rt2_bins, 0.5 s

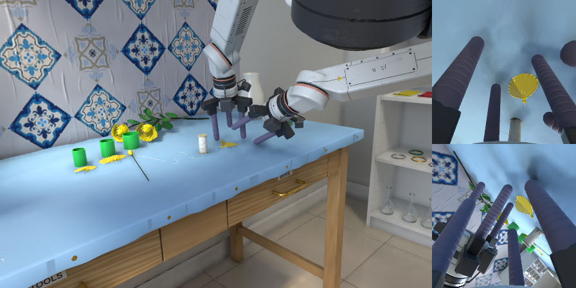R 734 331 51, 61 62 -50, -16 -53 -84, 79. L 782 386 27, 30 -4 -95, -47 -88 -11, 76. Camera -225 339 296, 95 9 -29, 7 -100 -5

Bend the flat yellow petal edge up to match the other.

0 130 132 127 128 128 128 82 128 131 139 128 128 128 88
